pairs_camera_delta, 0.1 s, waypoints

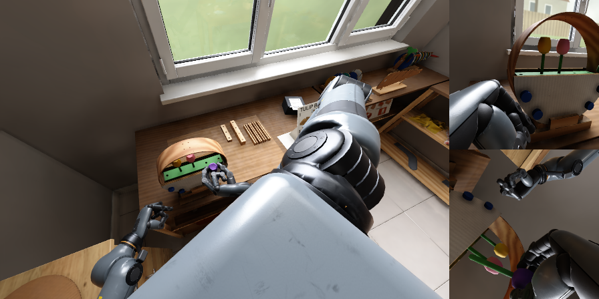R -39 67 518, -51 -75 42, -86 39 -33, 27, tips 17 25 123, 25 67 124, 6 69 124, -13 42 57. L -219 238 588, 58 5 81, 35 89 -31, 0, tips 24 -44 81, 24 -47 124, 6 -44 75, -13 -40 67. Base. Head -41 55. Camera 736, 0 -57 -82

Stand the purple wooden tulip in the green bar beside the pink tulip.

R: position x=-8 y=+0 z=+6 rotation rx=-0.4 ry=-0.5 rz=-0.3 grip=-14 thumb thumb_x=+1 thumb_y=+9 thumb_z=-3 index index_x=+0 index_y=-5 index_z=-1 middle middle_x=+0 middle_y=-5 middle_z=-2 ring ring_x=+0 ring_y=+0 ring_z=+0 | L: position x=+1 y=+0 z=+0 rotation rx=-0.3 ry=-0.2 rz=+0.1 thumb thumb_x=+1 thumb_y=+0 thumb_z=+0 index index_x=+0 index_y=+2 index_z=-1 middle middle_x=+0 middle_y=+0 middle_z=+0 ring ring_x=+0 ring_y=+0 ring_z=+0 | base forward=+0 left=+0 turn_left=+0.0 | head pan=+0.1 tilt=+0.0
